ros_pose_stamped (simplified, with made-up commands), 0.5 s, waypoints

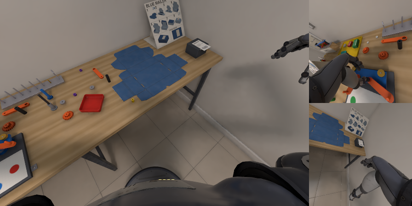R 379 -479 1128, 0 0 -100, 100 0 0, 96, tips 15 -12 123, 21 106 124, 4 106 125, -13 107 122, -28 104 102. L 354 655 917, 0 0 -100, -36 -93 0, 26, tips 15 -27 124, 24 -67 125, 7 -67 126, -10 -40 66, -21 -39 59. Base. Camera 121 -10 1395, 55 -8 -83, -14 -99 0
right_pose: {position: {x: 0.3791, y: -0.4786, z: 1.1283}, orientation: {x: -0.707, y: -0.707, z: 0.000, w: 0.001}}
right_gripper: {position: 0.0960}
right_thumb: {thumb_x: 0.0149, thumb_y: -0.0121, thumb_z: 0.1231}
right_index: {index_x: 0.0211, index_y: 0.1057, index_z: 0.1242}
right_middle: {middle_x: 0.0039, middle_y: 0.1063, middle_z: 0.1253}
right_ring: {ring_x: -0.0125, ring_y: 0.1067, ring_z: 0.1216}
right_little: {little_x: -0.0282, little_y: 0.1044, little_z: 0.1022}
left_pose: {position: {x: 0.3536, y: 0.6547, z: 0.9170}, orientation: {x: -0.983, y: 0.185, z: 0.000, w: 0.000}}
left_gripper: {position: 0.0259}
left_thumb: {thumb_x: 0.0147, thumb_y: -0.0266, thumb_z: 0.1238}
left_index: {index_x: 0.0238, index_y: -0.0674, index_z: 0.1254}
left_middle: {middle_x: 0.0065, middle_y: -0.0675, middle_z: 0.1256}
left_ring: {ring_x: -0.0098, ring_y: -0.0403, ring_z: 0.0658}
left_little: {little_x: -0.0214, little_y: -0.0392, little_z: 0.0594}
base: {forward: 0.0000, left: 0.0000, turn_left: 0.000}

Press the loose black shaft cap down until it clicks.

right_pose: {position: {x: 0.3790, y: -0.4787, z: 1.1283}, orientation: {x: -0.707, y: -0.707, z: 0.000, w: 0.001}}
right_thumb: {thumb_x: 0.0149, thumb_y: -0.0120, thumb_z: 0.1231}
left_pose: {position: {x: 0.3544, y: 0.6580, z: 0.9156}, orientation: {x: -0.983, y: 0.185, z: 0.000, w: 0.001}}
left_thumb: {thumb_x: 0.0148, thumb_y: -0.0267, thumb_z: 0.1239}
left_index: {index_x: 0.0237, index_y: -0.0675, index_z: 0.1254}
left_middle: {middle_x: 0.0066, middle_y: -0.0674, middle_z: 0.1256}
left_ring: {ring_x: -0.0098, ring_y: -0.0402, ring_z: 0.0655}
left_little: {little_x: -0.0208, little_y: -0.0387, little_z: 0.0597}
